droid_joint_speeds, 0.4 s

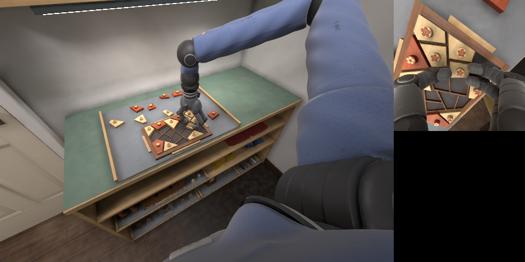R joints 117 51 -126 121 -69 8 -53, 640 -318 870, -2 2 -100, -88 -48 1, 29, tips 0 -26 158, 15 25 160, -15 25 160. Torso joints 617. Base. Camera 125 -48 1433, 59 -35 -73, -51 -86 0

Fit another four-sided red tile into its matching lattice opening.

[0.11, -0.01, 0.02, 0.03, -0.06, 0.06, 0.04, 0.81, 0.000, 0.000, 0.000, 0.000, 0.000, 0.000, 0.000, 0.000, 0.000, 0.000, 0.000, 0.000, 0.000]
